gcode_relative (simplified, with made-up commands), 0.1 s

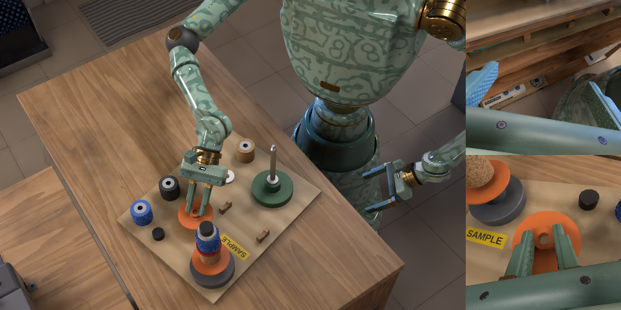R 664 -144 927, 77 14 -62, 19 -98 1, 25. L 292 203 737, 35 -70 -63, -91 -42 -4, 110. Base. Camera 1275 352 2196, -51 -31 -80, -48 88 -4

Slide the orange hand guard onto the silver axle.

T1 G91 G1 X-13.9 Y6.6 Z17.2 A-0.1 B0.0 C1.7 S0.1
